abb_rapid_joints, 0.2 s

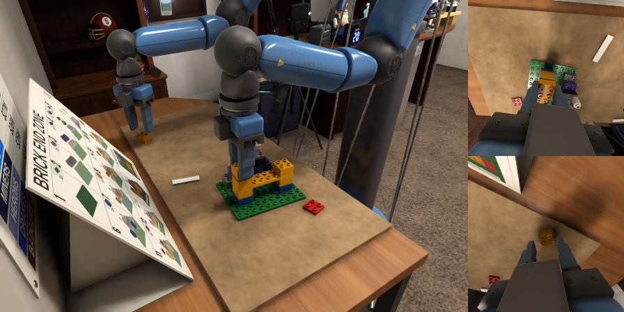R joints 0 32 59 0 -91 -36, 621 -212 60, 0 0 -100, 59 -81 0, 43. L joints -4 15 93 0 -108 -3, 523 180 104, 0 0 -100, -13 -99 0, 30. Torso joints 740. Base. Camera 776 605 446, -41 -74 -54, -86 51 -4
T_ROB_R: MoveAbsJ [-0.3,31.8,59.1,0.1,-90.8,-35.8], vmax, fine, tool0;
T_ROB_R: g_MoveTo 43.5;
T_ROB_L: MoveAbsJ [-4.5,15.4,92.6,0.1,-108.1,-3.0], vmax, fine, tool0;
T_ROB_L: g_MoveTo 30.5;
Set_torso [740.4];
Set_base [0.0,0.0,0.0];

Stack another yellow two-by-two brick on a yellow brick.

T_ROB_R: MoveAbsJ [-0.3,31.8,59.0,0.1,-90.8,-35.8], vmax, fine, tool0;
T_ROB_L: MoveAbsJ [-4.4,15.1,92.4,0.2,-107.7,-3.2], vmax, fine, tool0;
T_ROB_L: g_MoveTo 0.0;
Set_base [-0.1,0.0,0.0];
